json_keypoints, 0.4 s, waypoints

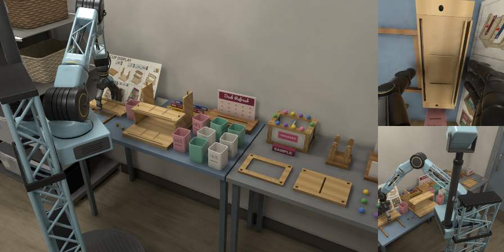R 404 643 54, 0 -1 -100, 89 46 -1, 122, tips 0 -74 176, 30 72 178, 0 72 178, -30 73 179. Base. Camera -137 -1249 1020, 43 74 -52, 85 -52 -3
{"arm": {"points": [404.8, 643.5, 173.6, 340.9, 610.1, 54.1, 467.5, 675.1, 53.0], "thumb": [0.0, -73.6, 175.9], "index": [30.3, 71.9, 178.4], "middle": [0.0, 72.0, 178.3], "ring": [-30.3, 73.0, 178.6]}, "base": [0.0, 0.0, 0.000]}

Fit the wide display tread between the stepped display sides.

{"arm": {"points": [404.6, 643.3, 146.7, 345.4, 612.5, 27.0, 463.3, 673.1, 26.5], "thumb": [0.0, -69.7, 176.0], "index": [30.3, 65.4, 178.4], "middle": [0.0, 65.0, 178.2], "ring": [-30.3, 67.6, 178.6]}}
